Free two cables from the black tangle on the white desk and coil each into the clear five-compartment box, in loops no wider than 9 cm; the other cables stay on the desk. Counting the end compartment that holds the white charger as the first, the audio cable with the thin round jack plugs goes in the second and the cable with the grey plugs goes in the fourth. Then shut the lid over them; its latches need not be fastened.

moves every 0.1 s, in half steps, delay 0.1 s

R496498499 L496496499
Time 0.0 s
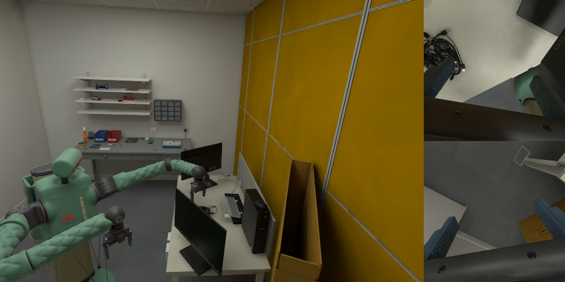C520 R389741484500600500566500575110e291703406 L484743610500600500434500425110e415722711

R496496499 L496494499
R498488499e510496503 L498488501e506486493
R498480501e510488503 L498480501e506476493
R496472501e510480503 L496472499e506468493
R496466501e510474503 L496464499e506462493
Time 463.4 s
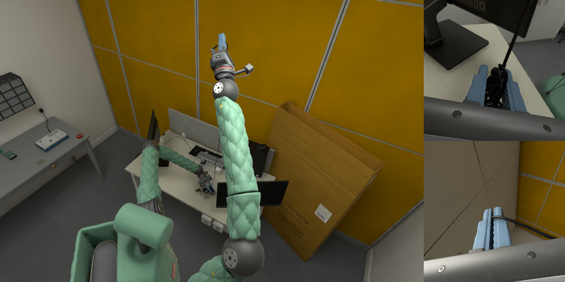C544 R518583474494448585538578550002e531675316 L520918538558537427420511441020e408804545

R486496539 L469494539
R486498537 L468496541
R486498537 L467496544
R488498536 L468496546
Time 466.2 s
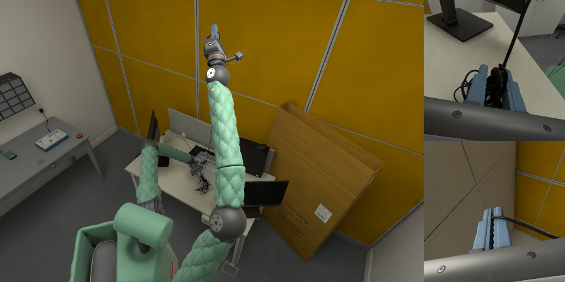C544 R512583498494447585538578550002e523678342 L502918565558537427420511441020e407803545

hold
hold
hold
hold
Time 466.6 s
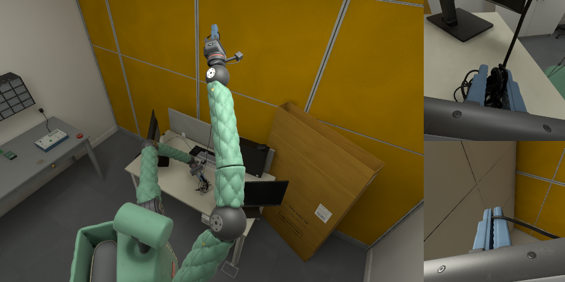C544 R512583498494447585538578550002e523678341 L502918565558537427420511441020e407803545

hold
hold
hold
hold
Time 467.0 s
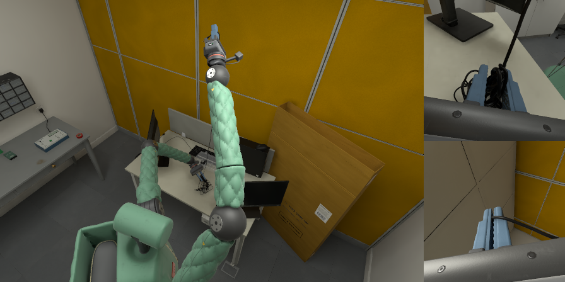C544 R512583498494447585538578550002e523678341 L502918565558537427420511441020e407803545

hold
hold
hold
hold
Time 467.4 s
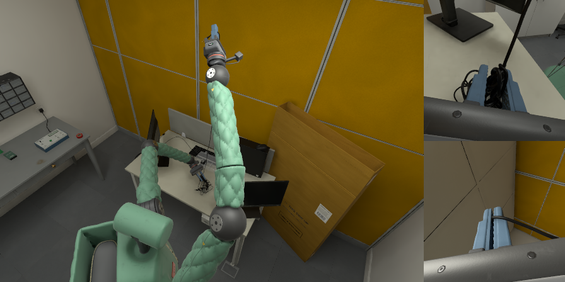C544 R512583498494447585538578550002e523678341 L502918565558537427420511441020e407803545

R496496499 L503504480505500507500
R495496504 L510510462509500514500
R495498510 L512512455512500517500
R494496513 L509512459512502517508
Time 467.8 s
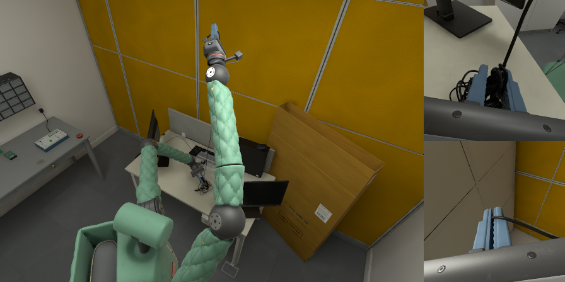C544 R512583500494448585538578550002e522678343 L503920560555544429419509442020e406801545

R493498517 L507508468509502514500
R494510513 L506504476505500509524
R495512508 L503502484504500505500
R497502503 L500500489503500501516
